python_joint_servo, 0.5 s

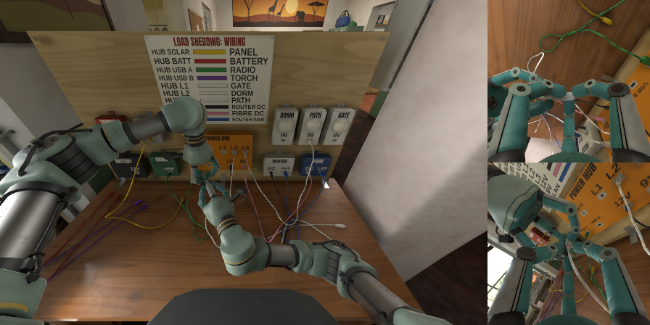R joints 45 11 -78 119 -13 -81 -97, 510 121 226, 88 46 7, 14 -12 -98, 18, tips 0 -17 146, 14 8 146, -15 8 146. L joints 95 29 -84 89 134 -121 -29, 546 146 222, 3 0 -100, 66 75 2, 12, tips 0 14 131, 11 -6 131, -13 -7 132. Torso joints 359. Base. Head 0 36. Camera 114 1 609, 81 0 -59, 0 -100 0
right.servo_j([0.789, 0.190, -1.365, 2.084, -0.226, -1.415, -1.697])
right.gripper.move(0.018)
right.move_thumb(0.000, -0.017, 0.146)
right.move_index(0.014, 0.008, 0.146)
right.move_middle(-0.015, 0.008, 0.146)
left.servo_j([1.661, 0.506, -1.464, 1.549, 2.345, -2.116, -0.515])
left.gripper.move(0.012)
left.move_thumb(0.000, 0.014, 0.131)
left.move_index(0.011, -0.006, 0.131)
left.move_middle(-0.013, -0.007, 0.132)
torso.move(0.359)
base.move(0.000, 0.000, 0.000)
head.move(0.001, 0.628)

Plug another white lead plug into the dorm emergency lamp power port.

right.servo_j([0.803, 0.180, -1.366, 2.043, -0.241, -1.384, -1.684])
right.gripper.move(0.014)
right.move_thumb(0.000, -0.018, 0.146)
left.servo_j([1.662, 0.507, -1.464, 1.551, 2.345, -2.116, -0.514])
left.gripper.move(0.000)
left.move_thumb(0.000, 0.012, 0.130)
left.move_index(0.010, -0.008, 0.132)
left.move_middle(-0.006, 0.000, 0.126)
